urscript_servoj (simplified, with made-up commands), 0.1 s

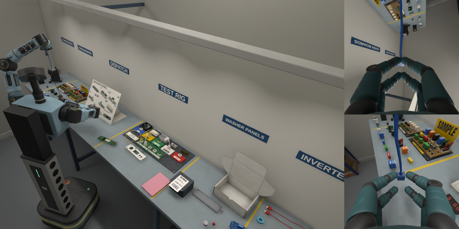R joints 62 0 -87 97 17 -62 150, 446 224 97, 59 57 -57, 69 -72 -1, 16, tips 18 -16 131, 19 16 131, -19 14 131, -19 -16 131. L joints 160 27 -112 76 83 -106 -23, 484 273 621, 64 58 -50, -67 74 0, 0, tips 18 7 132, 19 -10 132, -19 -5 130, -19 4 130. Torso joints 706. Base. Camera -917 -1193 1219, 80 21 -57, 29 -96 5
right: servoj([1.0739, 0.0001, -1.5142, 1.6860, 0.2887, -1.0855, 2.6166])
right: rq_move(219)
right: set_thumb([0.018, -0.016, 0.131])
right: set_index([0.019, 0.016, 0.131])
right: set_middle([-0.019, 0.014, 0.131])
right: set_ring([-0.019, -0.016, 0.131])
left: servoj([2.7932, 0.4731, -1.9478, 1.3324, 1.4527, -1.8548, -0.3974])
left: rq_move(255)
left: set_thumb([0.018, 0.007, 0.132])
left: set_index([0.019, -0.010, 0.132])
left: set_middle([-0.019, -0.005, 0.130])
left: set_ring([-0.019, 0.004, 0.130])
set_torso([0.706])
set_base([0.000, 0.000, 0.0000])

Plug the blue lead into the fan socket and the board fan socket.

right: rq_move(235)
right: set_thumb([0.018, -0.012, 0.131])
right: set_index([0.019, 0.012, 0.131])
right: set_middle([-0.019, 0.010, 0.131])
right: set_ring([-0.019, -0.011, 0.131])
left: set_thumb([0.018, -0.021, 0.114])
left: set_index([0.019, 0.029, 0.103])
left: set_middle([-0.019, 0.028, 0.104])
left: set_ring([-0.019, -0.030, 0.104])
set_base([0.000, 0.000, -0.0001])
